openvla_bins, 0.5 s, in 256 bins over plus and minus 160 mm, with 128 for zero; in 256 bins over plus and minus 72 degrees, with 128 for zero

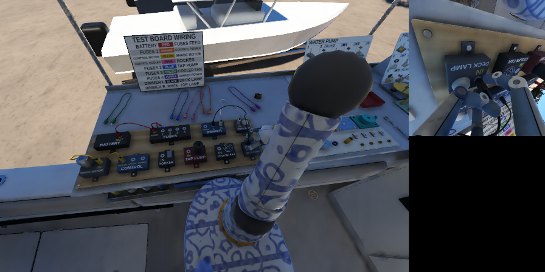R 210 40 703, -51 39 77, -82 -47 -31, 31, tips 0 28 101, 18 11 142, -18 11 142. Base. Head -8 55. Camera 648, 0 -58 -82

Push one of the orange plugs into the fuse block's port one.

128 128 128 128 128 128 52 128 128 128 125 127 132 131 126 132 128 128 128 128 128
